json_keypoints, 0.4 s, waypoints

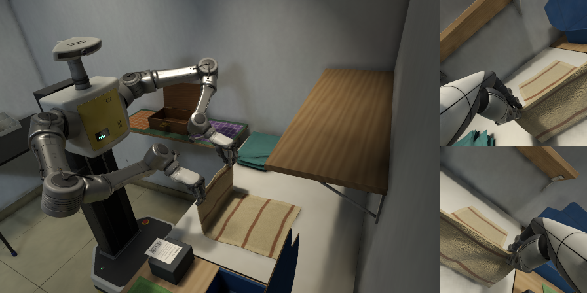R 634 -89 179, 21 0 -98, 98 0 21, 0, tips 17 42 134, 26 53 136, 3 51 135, -11 50 131. L 636 162 178, 21 0 -98, -98 0 -21, 0, tips 17 -41 135, 25 -56 136, 7 -56 136, -11 -51 131. Base. Camera 1140 -759 904, -44 74 -52, 89 46 -10
{"right": {"points": [608.5, -88.5, 296.0, 624.3, -88.5, 176.6, 643.9, -88.5, 180.9], "thumb": [17.2, 42.2, 134.2], "index": [26.1, 53.4, 135.5], "middle": [2.7, 50.7, 134.6], "ring": [-11.3, 49.6, 130.7]}, "left": {"points": [610.6, 162.3, 295.4, 626.4, 162.0, 176.0, 645.9, 161.9, 180.3], "thumb": [16.8, -40.9, 135.4], "index": [25.4, -55.7, 136.2], "middle": [6.9, -56.3, 136.2], "ring": [-11.1, -50.7, 131.2]}, "base": [0.0, 0.0, 0.000]}

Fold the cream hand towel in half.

{"right": {"points": [608.1, -88.2, 296.5, 623.9, -88.2, 177.1, 643.4, -88.2, 181.4], "thumb": [22.6, 81.2, 113.0], "index": [18.6, 29.9, 123.7], "middle": [5.0, 40.9, 129.3], "ring": [-11.2, 51.7, 131.5]}, "left": {"points": [610.4, 162.2, 295.4, 626.0, 162.0, 175.9, 645.5, 161.9, 180.2], "thumb": [22.6, -85.7, 111.4], "index": [18.9, -30.3, 123.2], "middle": [5.1, -42.0, 128.0], "ring": [-11.1, -50.9, 131.3]}, "base": [82.4, -0.8, -0.001]}
